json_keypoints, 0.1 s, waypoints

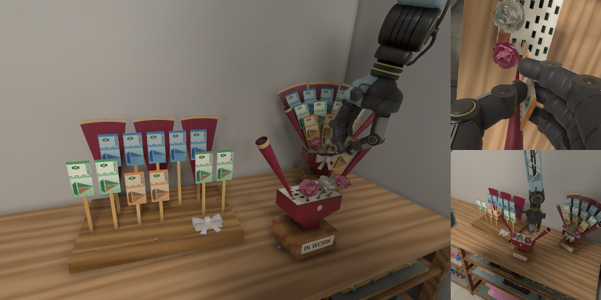R 554 -343 301, 22 7 -97, 97 7 22, 0, tips 0 -9 175, 30 0 175, 0 11 178, -30 6 177. Base. Camera 188 232 490, 82 -47 -33, -49 -87 3
{"arm": {"points": [527.6, -351.1, 418.0, 544.1, -343.4, 298.9, 563.6, -342.0, 303.4], "thumb": [0.0, -9.2, 174.5], "index": [30.3, 0.3, 175.0], "middle": [0.0, 10.6, 177.9], "ring": [-30.3, 5.9, 177.3]}, "base": [0.0, 0.0, 0.000]}

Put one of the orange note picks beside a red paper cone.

{"arm": {"points": [528.7, -348.5, 409.4, 545.1, -340.0, 290.4, 564.6, -338.7, 294.9], "thumb": [0.0, 1.2, 169.0], "index": [30.3, -0.1, 174.9], "middle": [0.0, -6.4, 169.9], "ring": [-30.3, 3.2, 176.0]}, "base": [-0.1, 0.0, 0.000]}
